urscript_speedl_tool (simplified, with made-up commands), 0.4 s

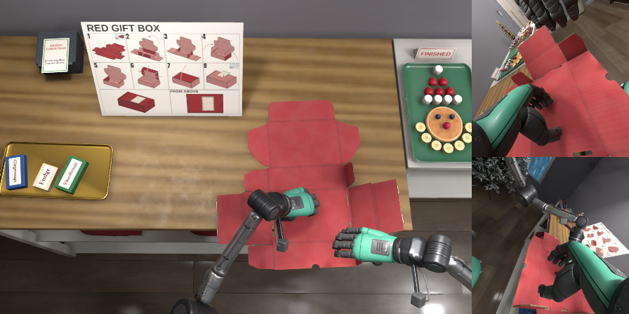R 291 1169 128, -18 98 5, -96 -19 20, 54, tips 15 13 124, 21 81 126, 4 81 125, -12 82 122, -28 84 109. L 177 1283 251, 0 100 1, -96 1 -26, 53, tips 15 -14 124, 21 -82 125, 4 -82 125, -13 -83 121, -27 -85 109. Base. Camera 2164, 0 95 31, 100 0 0

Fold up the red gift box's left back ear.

right: speedl(in_tool([0.020, 0.017, 0.135, 0.95, 0.01, 0.19]), a=5)
right: rq_move(105)
right: set_thumb([0.000, 0.000, 0.000])
right: set_index([0.000, 0.000, 0.000])
right: set_middle([0.000, 0.000, 0.000])
right: set_ring([0.000, 0.000, 0.000])
right: set_little([0.000, 0.000, 0.000])
left: speedl(in_tool([-0.154, 0.110, -0.092, 0.77, -0.08, -0.19]), a=5)
left: rq_move(107)
left: set_thumb([-0.001, 0.003, 0.002])
left: set_index([0.000, 0.000, 0.000])
left: set_middle([0.000, -0.003, 0.000])
left: set_ring([0.000, 0.000, 0.000])
left: set_little([0.000, 0.000, 0.000])
set_base([0.000, 0.000, 0.000])
